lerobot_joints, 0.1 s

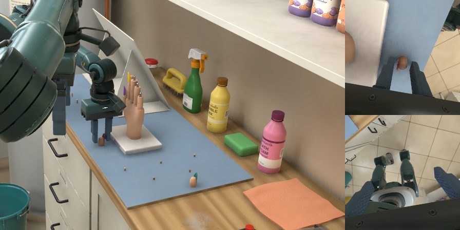R joints 133 45 -87 128 -45 97 -94, 253 -139 349, 0 0 -100, 0 -100 0, 110. L joints 63 84 -84 124 -104 75 154, 324 359 36, -1 0 -100, -93 -37 0, 29. Torso joints 452. Base. Camera 318 -960 735, 14 89 -42, 99 -12 7
{"right_j1.pos": 133.5, "right_j2.pos": 45.1, "right_j3.pos": -87.3, "right_j4.pos": 127.7, "right_j5.pos": -44.9, "right_j6.pos": 96.6, "right_j7.pos": -93.8, "right_grip.pos": 100, "left_j1.pos": 63.3, "left_j2.pos": 84.1, "left_j3.pos": -83.5, "left_j4.pos": 124.2, "left_j5.pos": -103.7, "left_j6.pos": 75.5, "left_j7.pos": 153.5, "left_grip.pos": 26, "t1.pos": 451.8, "forward.pos": 0.0, "left.pos": 0.0, "turn_left.pos": 0.0}

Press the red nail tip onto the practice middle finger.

{"right_j1.pos": 133.5, "right_j2.pos": 45.1, "right_j3.pos": -87.3, "right_j4.pos": 127.7, "right_j5.pos": -44.9, "right_j6.pos": 96.6, "right_j7.pos": -93.8, "right_grip.pos": 100, "left_j1.pos": 61.8, "left_j2.pos": 83.9, "left_j3.pos": -84.4, "left_j4.pos": 123.7, "left_j5.pos": -105.4, "left_j6.pos": 73.1, "left_j7.pos": 153.8, "left_grip.pos": 0, "t1.pos": 451.9, "forward.pos": -0.1, "left.pos": 0.1, "turn_left.pos": 0.0}
